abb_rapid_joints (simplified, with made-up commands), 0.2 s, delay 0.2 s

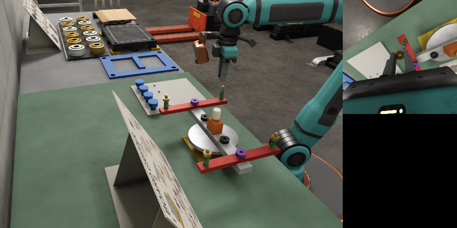R joints 17 -25 118 0 86 -2, 389 -105 178, 0 -1 -100, 27 96 -1, 20. Base. Camera 942 716 632, -34 -77 -54, -92 38 4
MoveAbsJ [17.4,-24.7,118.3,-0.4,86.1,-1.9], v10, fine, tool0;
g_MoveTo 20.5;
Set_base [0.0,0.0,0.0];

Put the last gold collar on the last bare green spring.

MoveAbsJ [15.5,-25.1,119.6,0.1,85.4,0.0], v40, fine, tool0;
g_MoveTo 14.9;
